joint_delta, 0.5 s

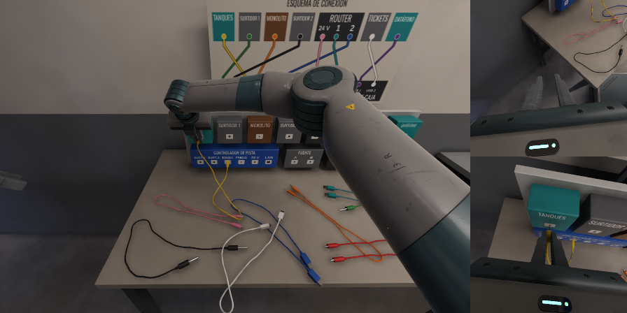R joints 105 -7 -108 64 78 -68 76, 788 142 201, 57 0 -82, 1 -100 0, 11. L joints 116 96 -98 107 106 -76 -23, 502 556 245, 47 -33 -82, -57 -82 0, 30. Torso joints 648. Base. Head 0 36. Camera 140 2 589, 81 0 -59, 0 -100 0

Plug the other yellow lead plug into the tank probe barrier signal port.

R489489502459499506472489 L500499499499500501499500 B500500500
